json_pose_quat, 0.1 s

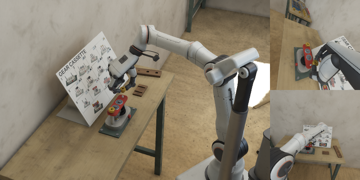R 571 199 135, 2 1 -100, 10 99 1, 10, tips 25 45 154, 25 88 157, 9 64 89, -14 61 79, -31 60 72. Base. Camera -624 947 1246, 65 -44 -62, -57 -82 -1
{"arm": {"position": [0.571, 0.199, 0.135], "rotation": [0.009, 0.051, 0.999, 0.005], "gripper": 0.010, "thumb": [0.025, 0.045, 0.154], "index": [0.025, 0.088, 0.157], "middle": [0.009, 0.064, 0.089], "ring": [-0.014, 0.061, 0.079], "little": [-0.031, 0.060, 0.072]}, "base": [0.000, 0.000, 0.000]}

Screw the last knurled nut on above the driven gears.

{"arm": {"position": [0.568, 0.201, 0.129], "rotation": [0.003, 0.029, 1.000, 0.004], "gripper": 0.000, "thumb": [0.026, 0.055, 0.150], "index": [0.027, 0.078, 0.153], "ring": [-0.015, 0.060, 0.080], "little": [-0.030, 0.059, 0.072]}}
